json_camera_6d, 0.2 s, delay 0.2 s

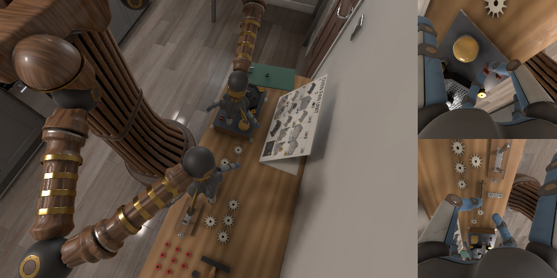R -20 173 801, 2 41 91, -49 -79 36, 40, tips 0 -30 179, 144 0 159, 0 30 179, -146 0 157. L 116 -106 1086, 1 40 91, -38 85 -37, 16, tips 0 18 179, 134 0 168, 0 -17 180, -127 0 171. Base. Camera 1938, -2 -41 -91
{"right": {"position": [-0.020, 0.173, 0.801], "rotation": [-0.872, 0.453, -0.185, -0.489, -0.794, 0.362], "gripper": 0.040, "thumb": [0.000, -0.030, 0.179], "index": [0.144, 0.000, 0.159], "middle": [0.000, 0.030, 0.179], "ring": [-0.146, 0.000, 0.157]}, "left": {"position": [0.116, -0.106, 1.086], "rotation": [0.927, 0.338, -0.163, -0.375, 0.850, -0.370], "gripper": 0.016, "thumb": [0.000, 0.018, 0.179], "index": [0.134, 0.000, 0.168], "middle": [0.000, -0.017, 0.180], "ring": [-0.127, 0.000, 0.171]}, "base": [0.000, 0.000, 0.000]}

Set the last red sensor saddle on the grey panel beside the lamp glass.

{"right": {"position": [-0.020, 0.173, 0.801], "rotation": [-0.872, 0.453, -0.185, -0.489, -0.794, 0.362], "gripper": 0.040, "thumb": [0.000, -0.030, 0.179], "index": [0.147, 0.000, 0.157], "middle": [0.000, 0.030, 0.179], "ring": [-0.146, 0.000, 0.157]}, "left": {"position": [0.116, -0.104, 1.092], "rotation": [0.929, 0.331, -0.165, -0.369, 0.851, -0.374], "gripper": 0.001, "thumb": [0.000, 0.013, 0.176], "index": [0.135, 0.000, 0.167], "middle": [0.000, -0.009, 0.176], "ring": [-0.127, 0.000, 0.171]}, "base": [0.000, 0.000, 0.000]}
